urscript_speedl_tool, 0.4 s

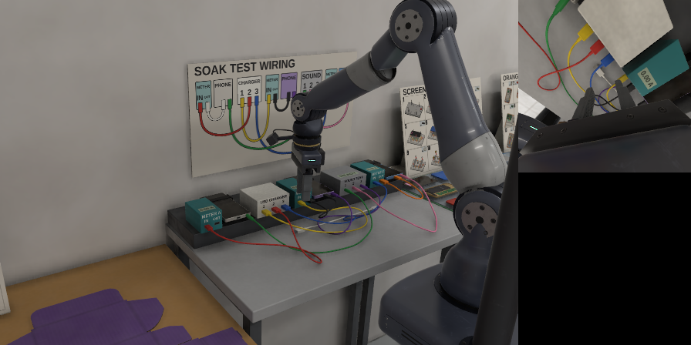R 117 485 1145, -2 100 1, -17 -1 99, 40. Base. Camera 591, 0 35 94, 100 -1 0

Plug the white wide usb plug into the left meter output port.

speedl(in_tool([0.026, -0.027, 0.058, 0.03, -0.02, -0.83]), a=5)
rq_move(162)
set_base([0.000, 0.000, 0.000])
